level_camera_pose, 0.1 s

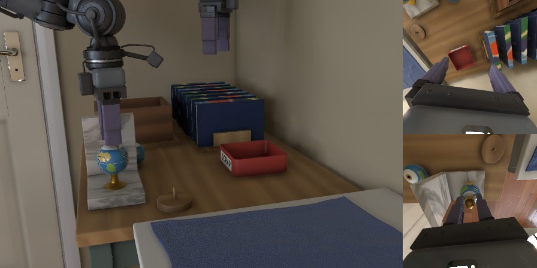R -168 192 703, 0 100 0, 39 0 -92, 31. L 33 53 907, 0 100 0, 31 0 95, 94. Base. Camera 312, -1 27 96, 100 2 0
R458548426500600500539500408031 L508513477500600500531500595094 B500500500

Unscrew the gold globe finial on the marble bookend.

R458548426500600500539500408000
